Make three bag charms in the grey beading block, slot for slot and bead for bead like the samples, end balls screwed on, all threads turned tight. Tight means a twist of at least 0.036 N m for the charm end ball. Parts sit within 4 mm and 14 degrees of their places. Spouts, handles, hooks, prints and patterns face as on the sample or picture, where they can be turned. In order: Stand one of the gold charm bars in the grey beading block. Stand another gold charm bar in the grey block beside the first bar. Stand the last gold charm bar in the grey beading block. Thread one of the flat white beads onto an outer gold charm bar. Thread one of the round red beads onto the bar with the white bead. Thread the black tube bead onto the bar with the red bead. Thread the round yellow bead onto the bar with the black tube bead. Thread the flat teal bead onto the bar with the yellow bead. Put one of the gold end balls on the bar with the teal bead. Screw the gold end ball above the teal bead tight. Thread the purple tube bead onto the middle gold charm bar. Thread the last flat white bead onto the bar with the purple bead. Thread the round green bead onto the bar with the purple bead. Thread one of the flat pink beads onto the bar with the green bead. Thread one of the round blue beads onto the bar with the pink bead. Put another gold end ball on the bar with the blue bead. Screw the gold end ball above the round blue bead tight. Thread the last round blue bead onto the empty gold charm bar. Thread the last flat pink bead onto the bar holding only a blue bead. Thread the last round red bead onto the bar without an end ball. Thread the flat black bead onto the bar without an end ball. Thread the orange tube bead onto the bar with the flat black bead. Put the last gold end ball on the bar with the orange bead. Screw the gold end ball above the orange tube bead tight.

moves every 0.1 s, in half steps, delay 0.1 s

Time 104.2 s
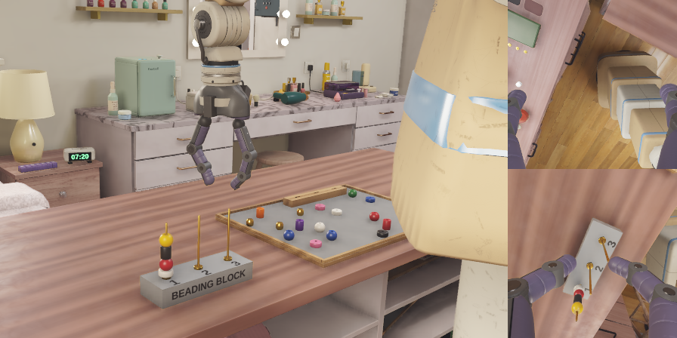C515 R493562482504600499586496449031t500476646i500524647e535470503 L436524360500600500535500594126t500575646i500426647e473446321

R589508571493560489500e573508556
R588512568495558490500e571502545
R586514567495558490500e571508539
R588514568496560488500
R589516566497558486500
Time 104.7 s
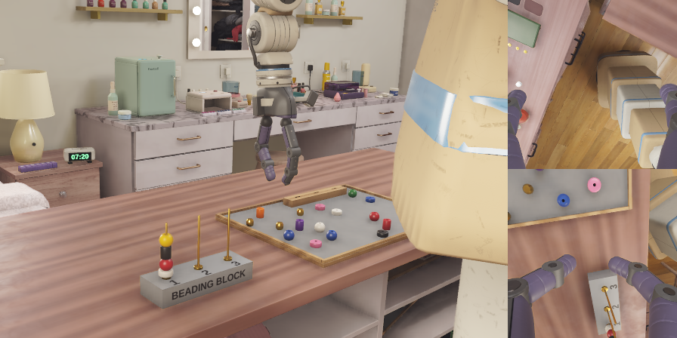C515 R516565501509599489546486412031t500476646i500524647e557472519 L436524360500600500535500594126t500575646i500426647e473446321

R591518567497558486500
R589518566497558484500
R589518564498558482500
R586518561500556483500
R590520562500556481500
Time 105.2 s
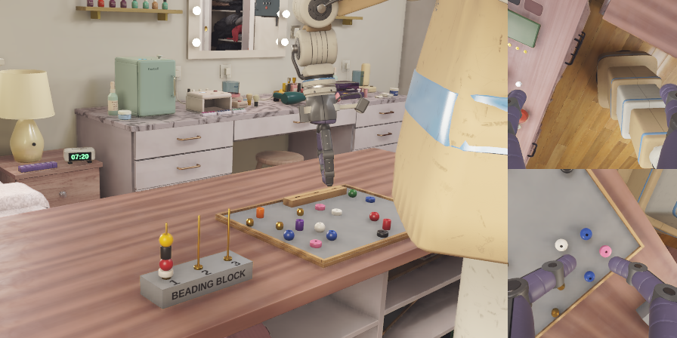C515 R542571521514597478486480403031t500476646i500524647e580479526 L436524360500600500535500594126t500575646i500426647e473446321

R589518560500554481500
R589520560501556479500
R590522558502554477500
R588522555502552477500
R590524552502552477500
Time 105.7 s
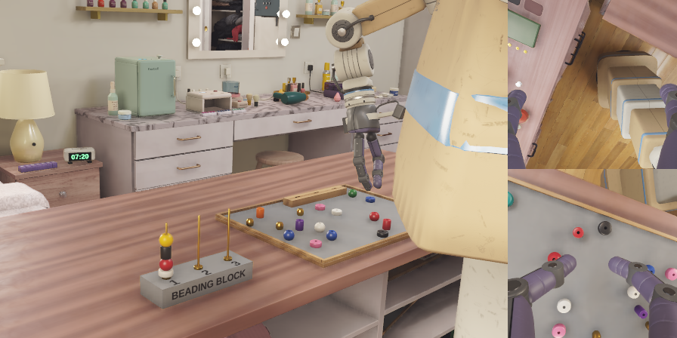C515 R565577537519593469437487423031t500476646i500524647e584484526 L436524360500600500535500594126t500575646i500426647e473446321

R589526547504548478500
R582526538504536482500
R571524528502522488500
R557522514502510494500e494530494
R544520503e513516498
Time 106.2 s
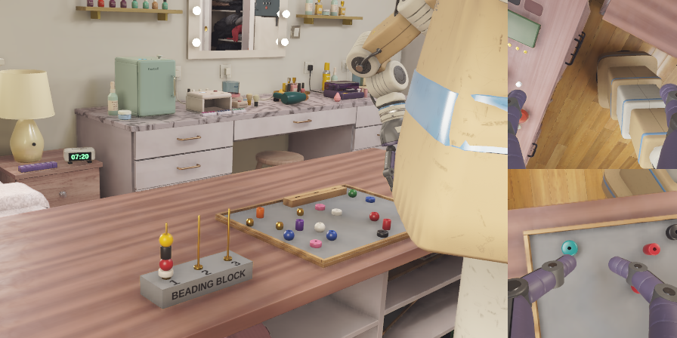C515 R587585548522590463414500448031t500476646i500524647e579494524 L436524360500600500535500594126t500575646i500426647e473446321

R531512496
R519508494
R506502494
hold
hold
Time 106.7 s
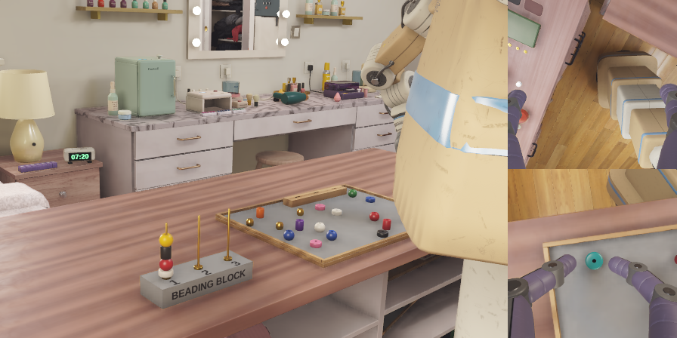C515 R592588548522591464414500449031t500476646i500524647e582495525 L436524360500600500535500594126t500575646i500426647e473446321

hold
R502496494
R502498494
R502502494
R501510496
R501518496
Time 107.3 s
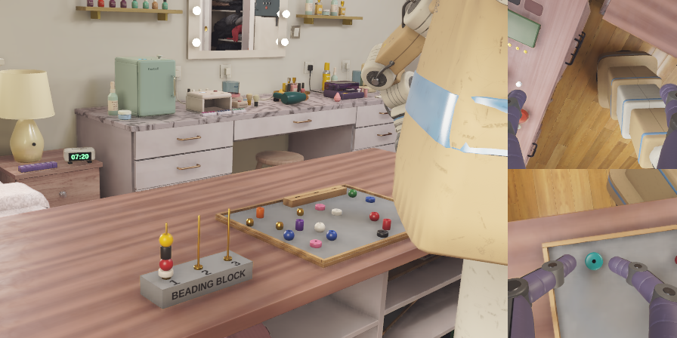C515 R592589548522591464414500449031t500476646i500524647e581496524 L436524360500600500535500594126t500575646i500426647e473446321

R502520494
R502518494e486528491
R501514496
R501508496
hold
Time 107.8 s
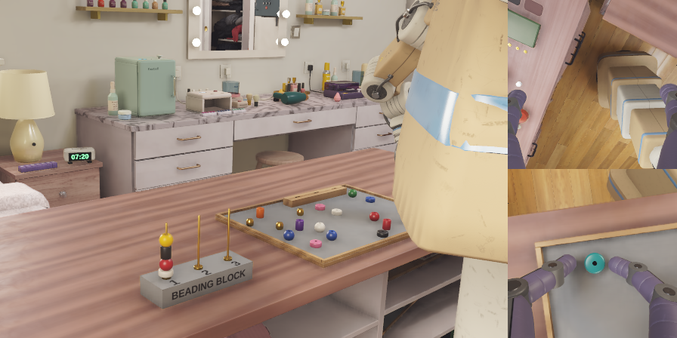C515 R592595547522591463414500449031t500476646i500524647e579502523 L436524360500600500535500594126t500575646i500426647e473446321

R501498496
hold
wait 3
R500496494
R499494491
R499494491
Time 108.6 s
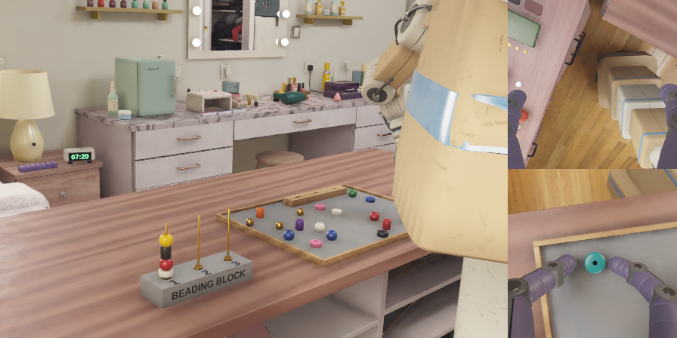C515 R592595547522591464414500448031t500476646i500524647e579501523 L436524360500600500535500594126t500575646i500426647e473446321

hold
hold
Rt500504500i500495500
Rt500505500
R502498494i500495500
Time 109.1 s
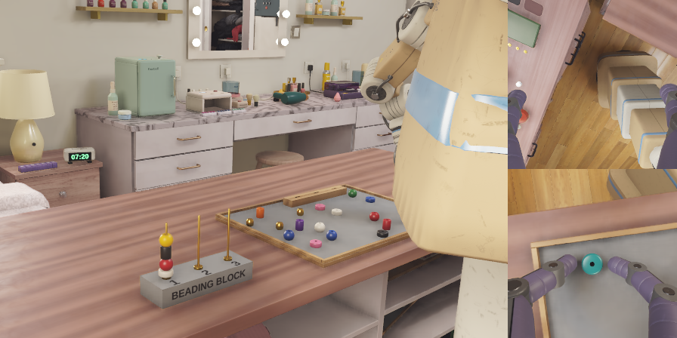C515 R592595547522591464414500449025t500479646i500521647e579501523 L436524360500600500535500594126t500575646i500426647e473446321

Rt500505500i500495500
Rt500503499i500496499
Ri500495499
R501496496t500503499
R499490497
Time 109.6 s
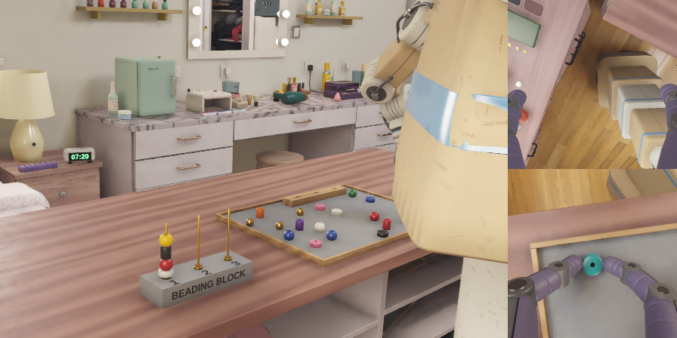C515 R592595547522591464414500449019t500482646i500517646e580501523 L436524360500600500535500594126t500575646i500426647e473446321

R494482500
R480470497
R463460491499496502500
R442454477498484510500
R430454464500468517500
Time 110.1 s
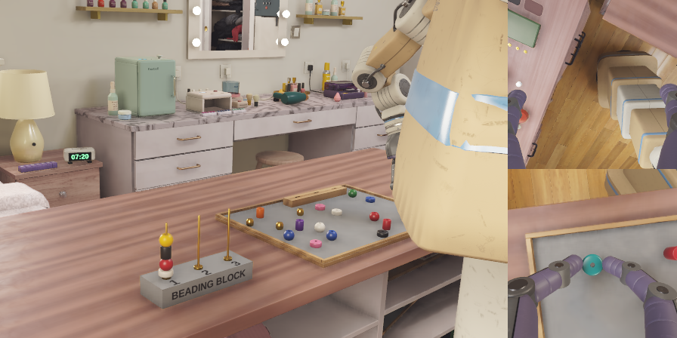C515 R583588546521591465417497444018t500482646i500517647e580494525 L436524360500600500535500594126t500575646i500426647e473446321

R425458454502454524500
R423462449502442529500
R421466442502436530500
R420468439502434529500
R422472438505432527500
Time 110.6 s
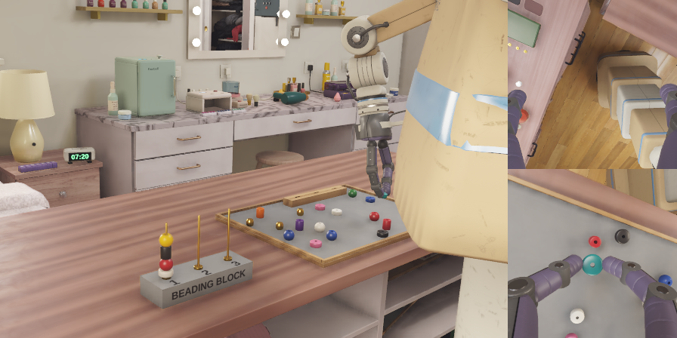C515 R562579534513596477458484411018t500482646i500517647e592484526 L436524360500600500535500594126t500575646i500426647e473446321

R423474436506432525500
R424474434506432524500
R426476435509432522500
R424478434510432520500e457486501
R426478435510434519500
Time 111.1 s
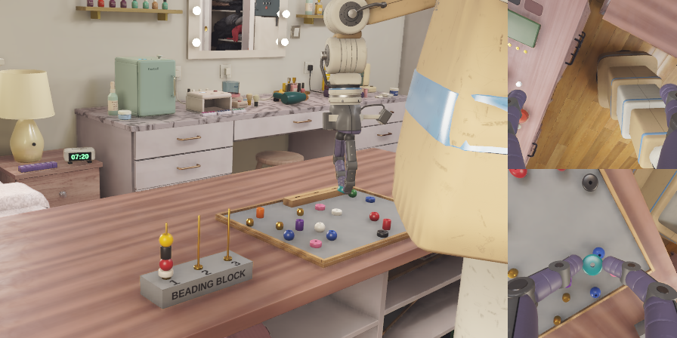C515 R541573518503599490523489403018t500482646i500517647e587482526 L436524360500600500535500594126t500575646i500426647e473446321

R426478435514432516500
R428480436514432514500
R428482434515432512500
R426482433517432511500e408482479
R426482433520432509500
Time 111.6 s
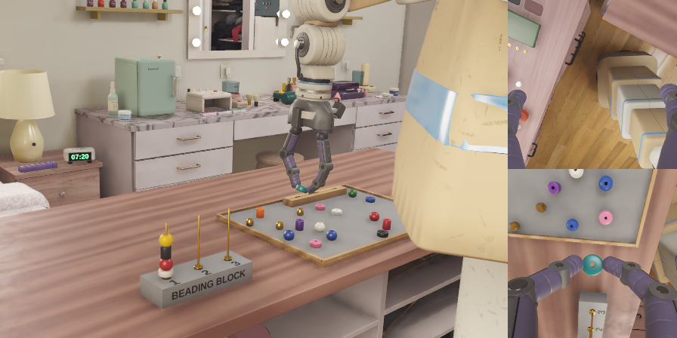C515 R523569502494600502573505431018t500482646i500517647e572479525 L436524360500600500535500594126t500575646i500426647e473446321

R427482431521432507500e398478459
R430484430521434506500e394468445
R429484432522434504500
R428482429525434501500
R430484430526434499500e404470408
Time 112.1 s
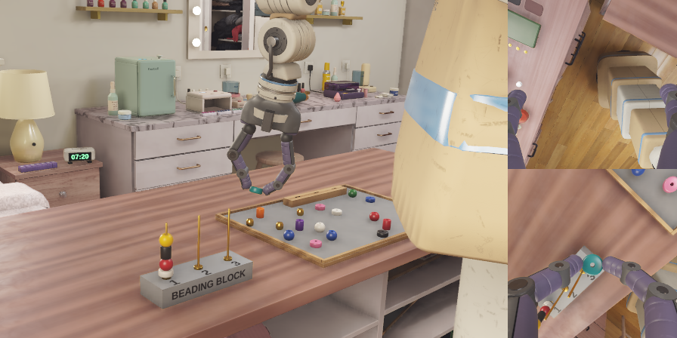C515 R500565483484597517598517496018t500482646i500517647e540472508 L436524360500600500535500594126t500575646i500426647e473446321

R430486428527434497500e413468398
R431486426529434496500e424478394
R437488428529438496500
R439490429527444495500
R448494432521458495500
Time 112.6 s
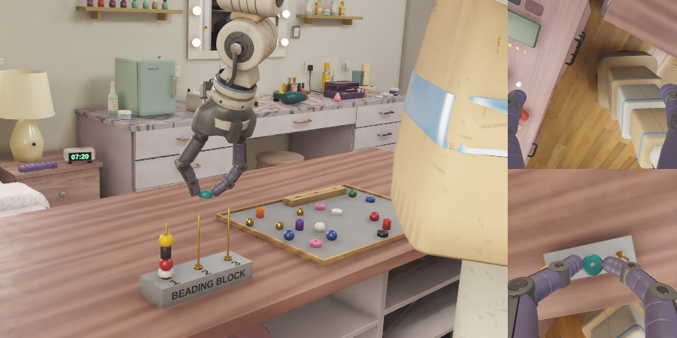C515 R481562464475592530584505554018t500482646i500517647e521466480 L436524360500600500535500594126t500575646i500426647e473446321

R459498436514472497500
R473504446506484500500
R488506455
R499506472
R507506486
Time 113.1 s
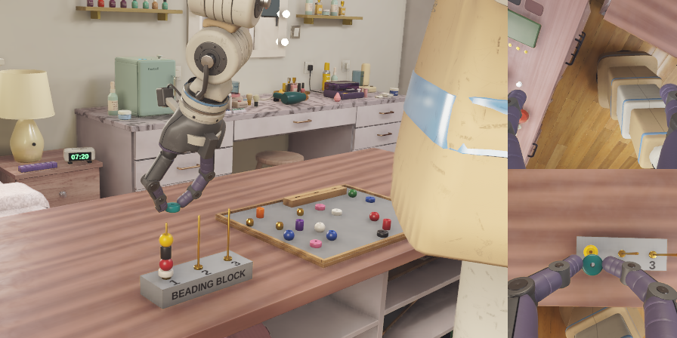C515 R475563452472591532576500565018t500482646i500517647e516469467 L436524360500600500535500594126t500575646i500426647e473446321

R508504495500500500500
hold
hold
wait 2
R503496503
R504498506
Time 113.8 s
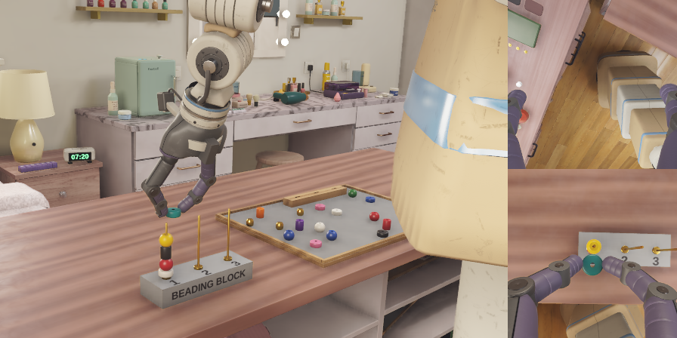C515 R475564450472591532576500565018t500482646i500517647e516470465 L436524360500600500535500594126t500575646i500426647e473446321

R506498506
R505498504
hold
hold
R501498504
R497500508
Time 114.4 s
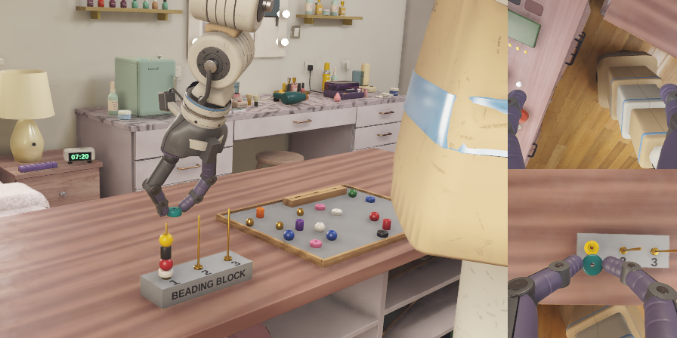C515 R475564451472591532576500565018t500482646i500517647e516470466 L436524360500600500535500594126t500575646i500426647e473446321

R493502512
R490504516
R491506514
R494508511
R500510506
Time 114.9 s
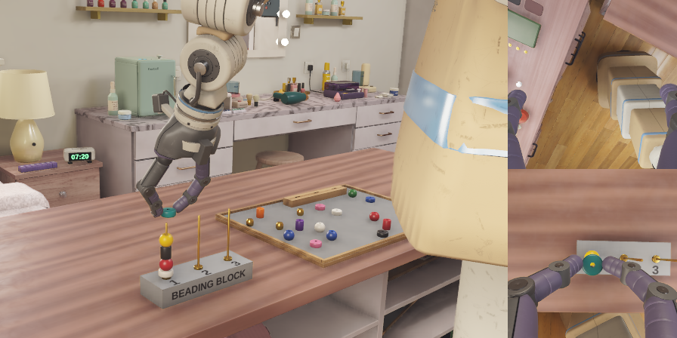C515 R472566454473591532576500565018t500482646i500517647e516471467 L436524360500600500535500594126t500575646i500426647e473446321

R503508503
R504508501
R504508501
R504506501
R502508501
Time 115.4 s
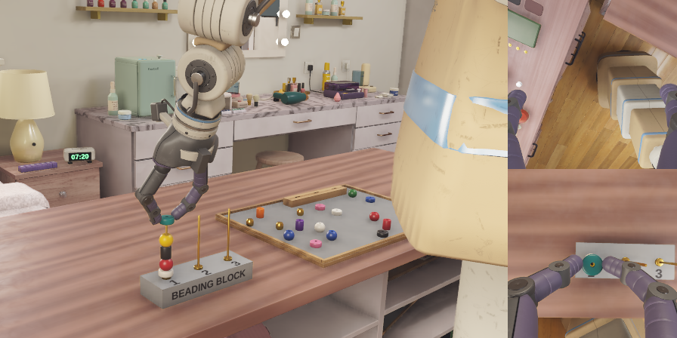C515 R472569455472591532576500565018t500482646i500517647e516473467 L436524360500600500535500594126t500575646i500426647e473446321

R502512501
R504514501
R504510499
R504506499
hold
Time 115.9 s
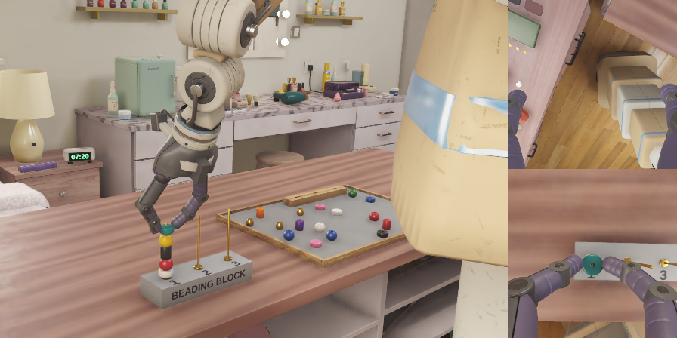C515 R472572454472591532576500565018t500482646i500517647e515476466 L436524360500600500535500594126t500575646i500426647e473446321

hold
hold
Rt500501500i500498499
Rt500499500i500499500
Rt500498500i500502500
Rt500496500i500505500
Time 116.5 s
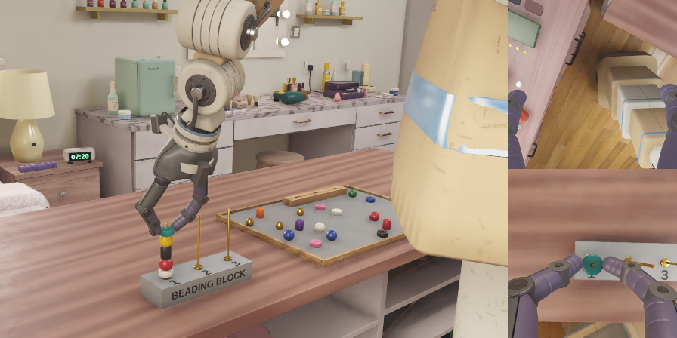C515 R472573454472591532576500565019t500482646i500517647e515476466 L436524360500600500535500594126t500575646i500426647e473446321

Rt500496500
Ri500504500
hold
hold
R501496504
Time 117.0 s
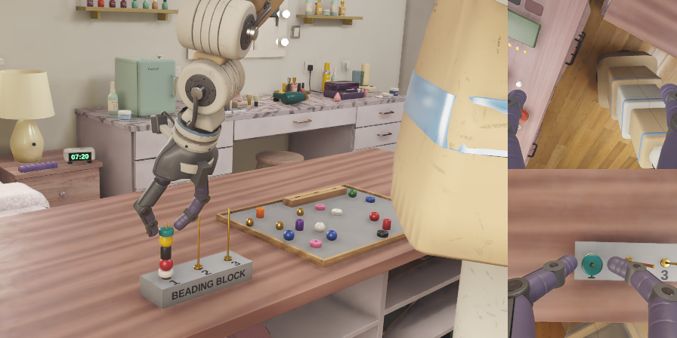C515 R472573454472591532576500565029t500477646i500523647e515476466 L436524360500600500535500594126t500575646i500426647e473446321

R496492511
R497490526500502500500
R498488546497504501500
R510488567490518503500
R528494582482536504500
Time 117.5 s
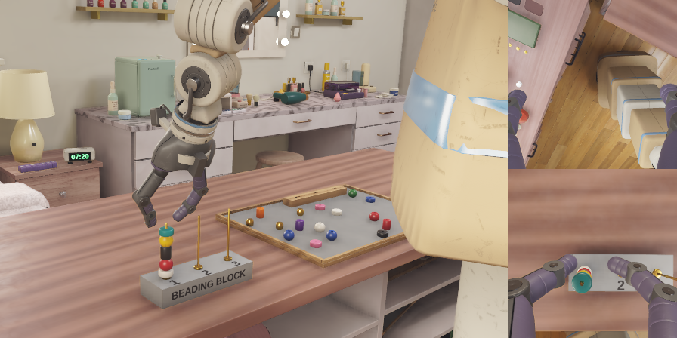C515 R472571464473591531579502561029t500477646i500523647e517474474 L436524360500600500535500594126t500575646i500426647e473446321

R543500592475550506500
R553504594473558505500e552500602
R561508590473560503500
R564510589473562503500
R567512586476564502500
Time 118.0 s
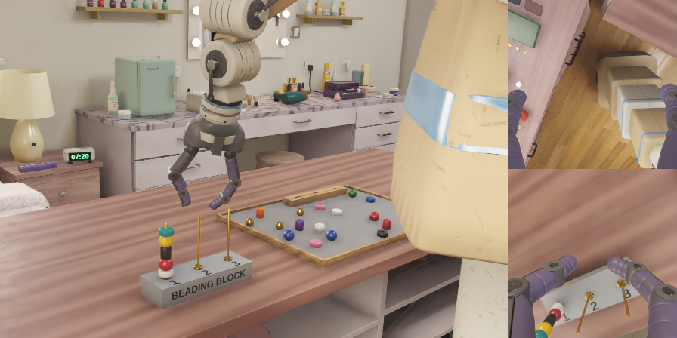C515 R485573488483597520598515511029t500477646i500523647e533475501 L436524360500600500535500594126t500575646i500426647e473446321

R567512584477564498500
R568514582478564496500
R568516582481564495500
R567520580483562494500
R566522577484562492500
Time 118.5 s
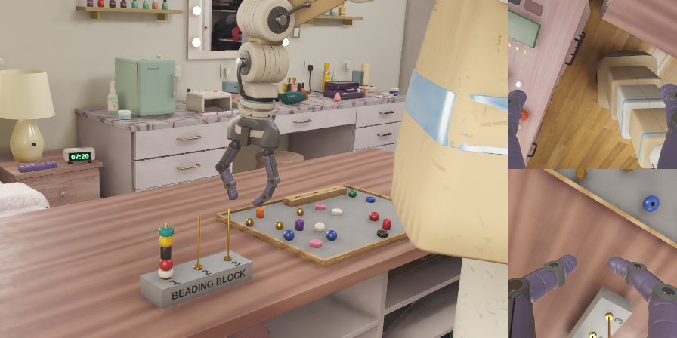C515 R503578510494600507587509451029t500477646i500523647e552480517 L436524360500600500535500594126t500575646i500426647e473446321

R558522568488554493500
R552524561491544495500e527514514
R539524546495526496500
R529524532497512497500
R521522518
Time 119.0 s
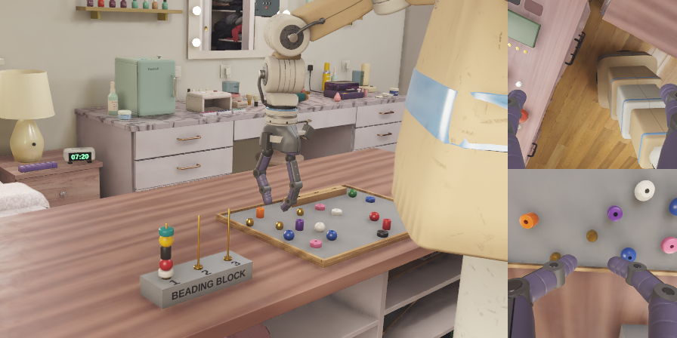C515 R515584524500600500566500425029t500477646i500523647e560483521 L436524360500600500535500594126t500575646i500426647e473446321

R512516509
R504508501502500501500
hold
hold
hold
hold
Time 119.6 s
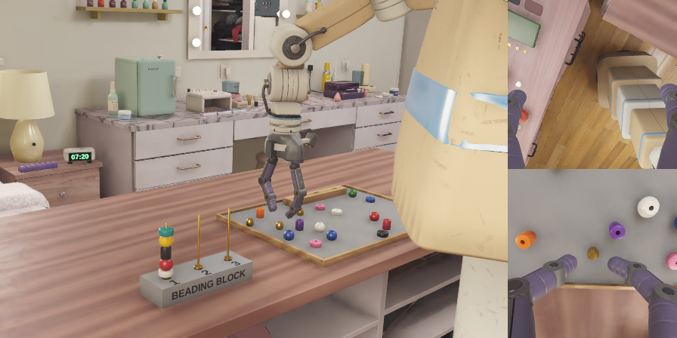C515 R517588526500600500566500424029t500477646i500523647e561485521 L436524360500600500535500594126t500575646i500426647e473446321

hold
R500496494
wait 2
R501496496
hold
Rt500502500i500497500
R501498496500502500500t500503499i500496499
R501504496t500501500i500499500
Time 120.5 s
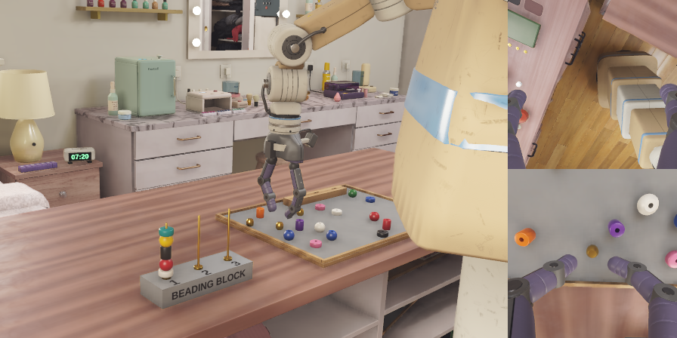C515 R516588526500600500565500424027t500478646i500522647e560485521 L436524360500600500535500594126t500575646i500426647e473446321

R503512499500504500500t500503499i500496499
R503520499500508500500t500500501i500500501
R501522496500508500500t500502499i500497499
R501518496500506500500t500499500i500501500
R501512496502506501500
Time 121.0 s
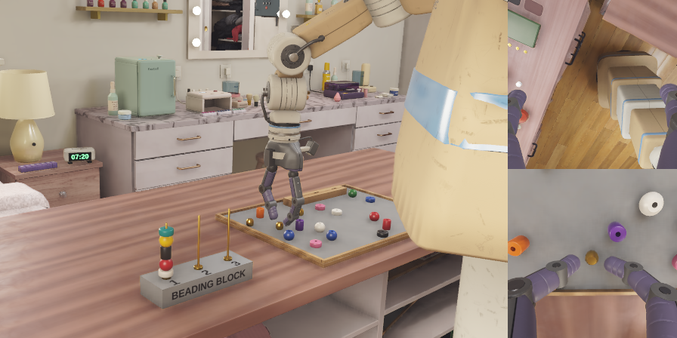C515 R516592526500600500562500421023t500480646i500519647e559488520 L436524360500600500535500594126t500575646i500426647e473446321

R501506496t500499501
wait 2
R503496499
hold
Rt500503500i500499501
Rt500505500i500496501
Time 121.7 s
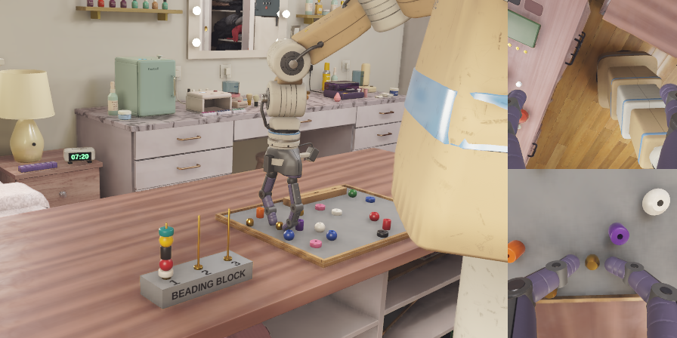C515 R516595526500600500560500420024t500479646i500520646e559490520 L436524360500600500535500594126t500575646i500426647e473446321

Rt500505500i500496500
Rt500505500i500494500
Rt500502499i500497499
Rt500505498i500492497
Rt500506498i500491497
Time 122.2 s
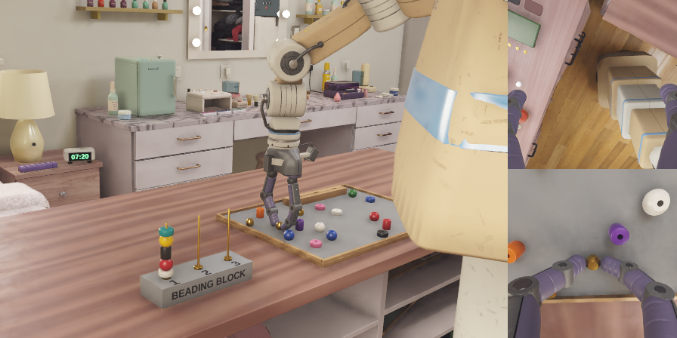C515 R516595526500600500560500420013t500486646i500515647e559490520 L436524360500600500535500594126t500575646i500426647e473446321

R501490496
R501480496i500493498
R496466488
R488450474500496500500
R477440453500486500500
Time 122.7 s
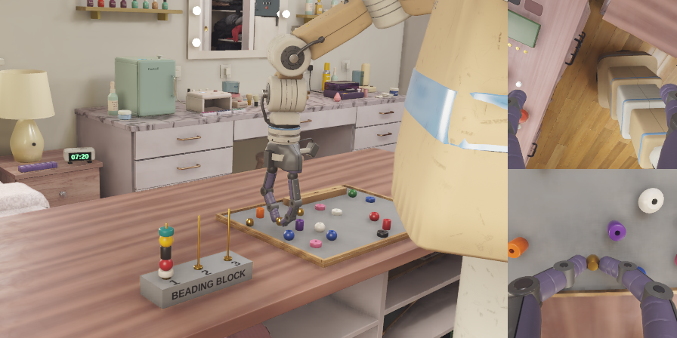C515 R516590524500600500560500420010t500487646i500514646e560486521 L436524360500600500535500594126t500575646i500426647e473446321

R462438433500474500500
R453442419500466500500
R450450414499464497500e439470469
R447454411499462497500e431470460
R446458408500460500500e432474454
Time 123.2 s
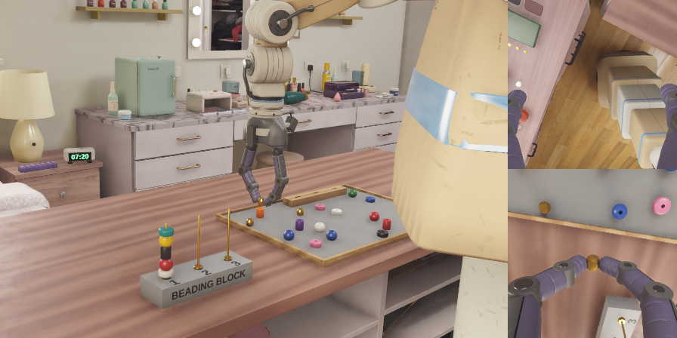C515 R506577508500600500577500436010t500487646i500514646e552480517 L436524360500600500535500594126t500575646i500426647e473446321

R446462408500462500500
R447466406500462500500
R447468406498462499500
R445468406498460499500
R446470408499462502500
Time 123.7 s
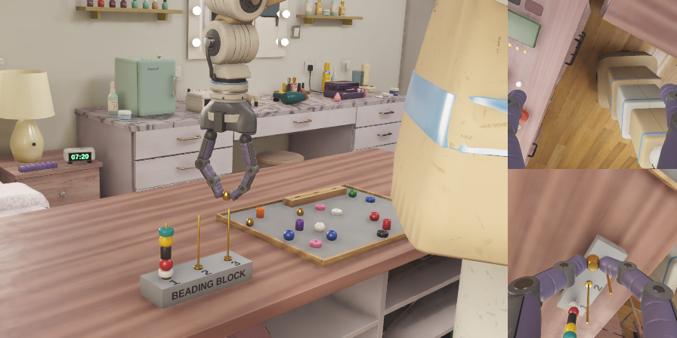C515 R490568484500600500595500467010t500487646i500514646e534474503 L436524360500600500535500594126t500575646i500426647e473446321

R447474411499464502500
R451480417499468502500
R460486428500474500500
R469492440500484500500
R474500454499494502500
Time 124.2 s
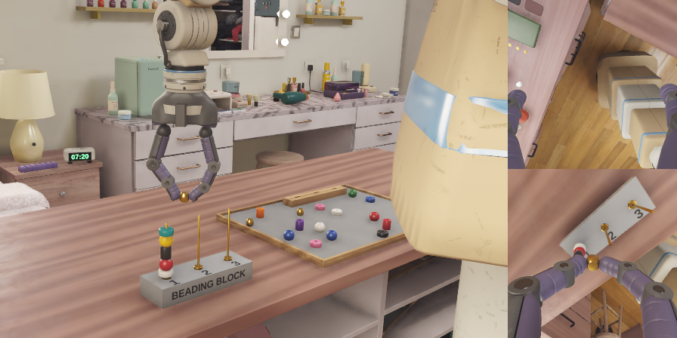C515 R475562459500600500600500500010t500487646i500514646e520471480 L436524360500600500535500594126t500575646i500426647e473446321

R483506470499498502500
R494508487
R501506496
hold
hold
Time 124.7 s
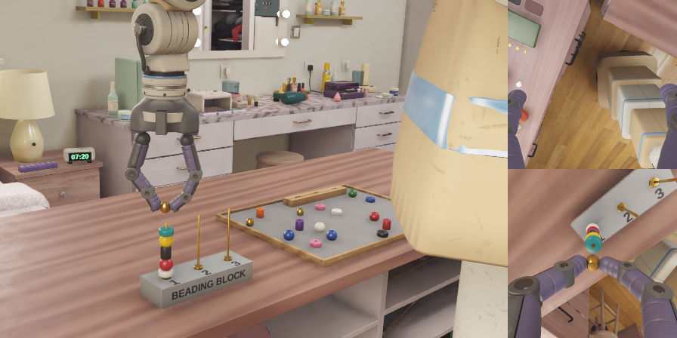C515 R472564453500600500600500501010t500487646i500514646e518473475 L436524360500600500535500594126t500575646i500426647e473446321

hold
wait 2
R507500505
hold
R506498502
hold
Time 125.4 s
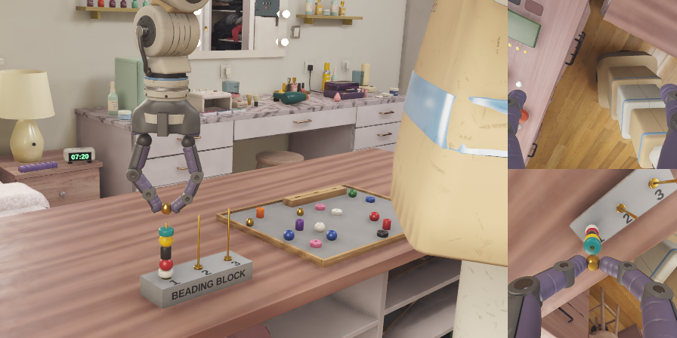C515 R472564454500600500600500501010t500487646i500514646e518473476 L436524360500600500535500594126t500575646i500426647e473446321

hold
R503502503
R504506506
R504510506
R503512503
R503510503
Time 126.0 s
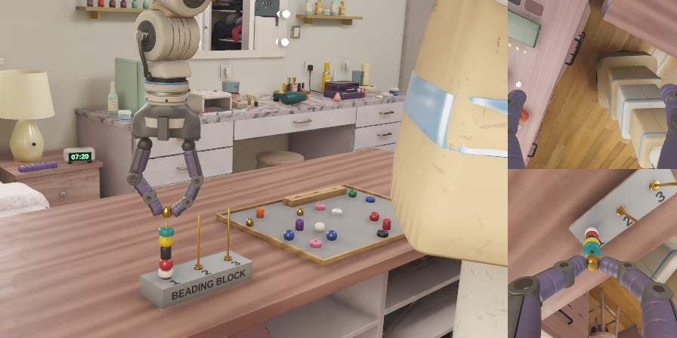C515 R472566455500600500600500501010t500487646i500514646e518474476 L436524360500600500535500594126t500575646i500426647e473446321

R504506501
R504504501
R504504499
R504504499
R504504501
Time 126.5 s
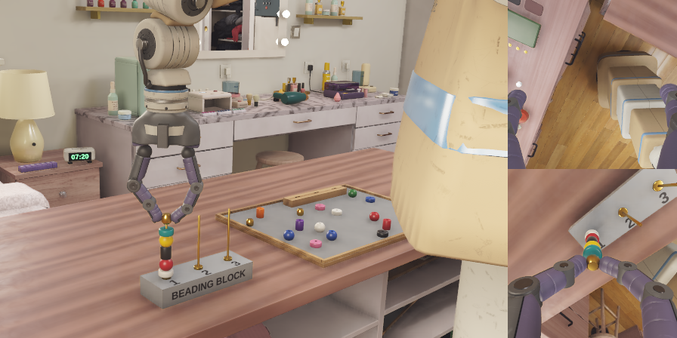C515 R472569455500600500600500501010t500487646i500514646e517476476 L436524360500600500535500594126t500575646i500426647e473446321

R504502501
hold
R504500499
hold
hold
R504498501500524500500
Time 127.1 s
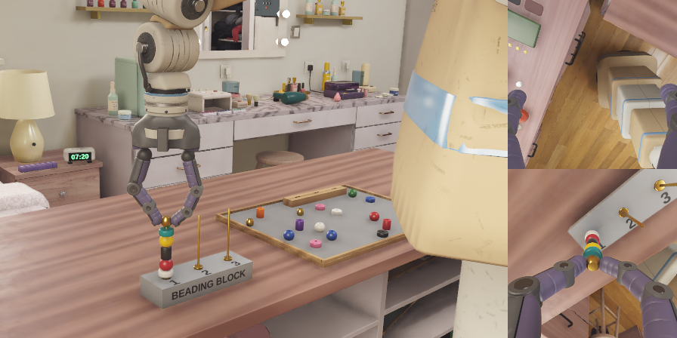C515 R472570455500600500600500501010t500487646i500514646e517477475 L436524360500600500535500594126t500575646i500426647e473446321

R504500501500552500500
R504500501500578500500
R506500502500600500500e499512497
R506498502500608500500
R506498502500610500500e499504496
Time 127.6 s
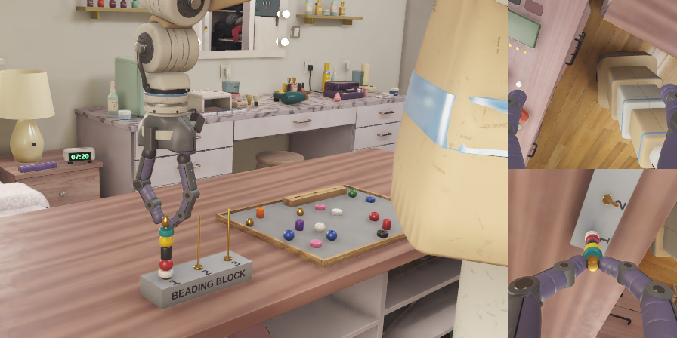C515 R472569455500600500575500434010t500487646i500514646e517479476 L436524360500600500535500594126t500575646i500426647e473446321

R506500500500608500500
R504498499500610500500e498502493
R504500501500610500500e499498491
R504498501500610500500e498498493
R506498500500610500500e497502497
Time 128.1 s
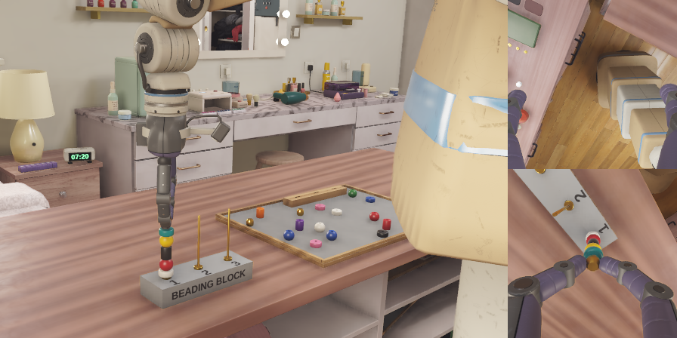C515 R472570455500600500484500401010t500487646i500514646e517479476 L436524360500600500535500594126t500575646i500426647e473446321

R506500500500610500500e497504497
R504500499500608500500e498504493
R504498499500608500500e498504493
R504498499500608500500e498502495
R504498501499610502500e500502500
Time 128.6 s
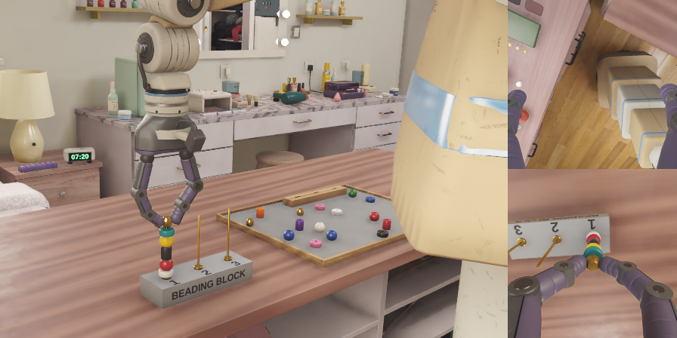C515 R472570455500600500408500461010t500487646i500514646e517479476 L436524360500600500535500594126t500575646i500426647e473446321

R504498499500610500500
R504498499500604500500e498512495
R504500499500590500500e498506495
R504498501500566500500
R504498499500536500500
